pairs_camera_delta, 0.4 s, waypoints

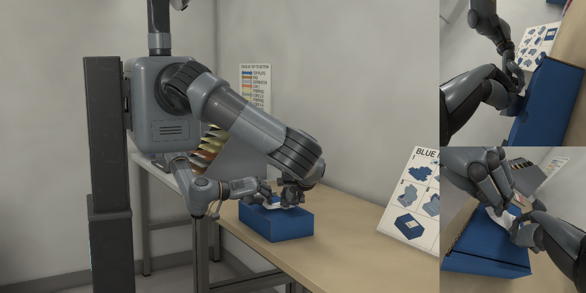R 228 208 1493, 0 94 34, -13 -33 93, 0, tips 35 77 94, 30 110 121, 6 40 65, -13 38 59. L 150 174 1502, 69 46 56, -71 59 39, 0, tips 16 -43 122, 24 -54 123, 6 -51 124, -13 -49 121. Base. Camera 1344, -2 -98 -18

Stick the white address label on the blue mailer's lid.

R: position x=+0 y=+7 z=+1 rotation rx=-2.0 ry=+0.2 rz=-0.2 thumb thumb_x=+0 thumb_y=-1 thumb_z=+0 index index_x=+0 index_y=-1 index_z=+1 middle middle_x=+0 middle_y=+0 middle_z=+1 ring ring_x=+0 ring_y=+0 ring_z=+0 | L: position x=+2 y=-3 z=+0 rotation rx=-0.1 ry=+0.0 rz=+0.1 grip=+11 thumb thumb_x=+0 thumb_y=+12 thumb_z=+1 index index_x=+1 index_y=-10 index_z=+1 middle middle_x=+0 middle_y=-10 middle_z=+0 ring ring_x=-1 ring_y=-14 ring_z=+0 | base forward=+0 left=+0 turn_left=+0.0
